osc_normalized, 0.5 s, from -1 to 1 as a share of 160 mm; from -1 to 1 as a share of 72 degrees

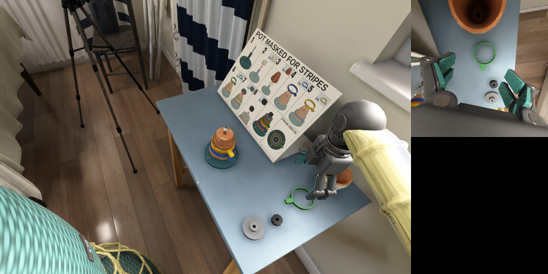R 742 -184 872, -2 0 -100, -60 -80 1, 98. Camera 314 -225 1413, 41 47 -78, 79 -61 4

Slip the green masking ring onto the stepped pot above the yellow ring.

[0.038, -0.100, -0.305, -0.003, -0.002, -0.129, -0.76]
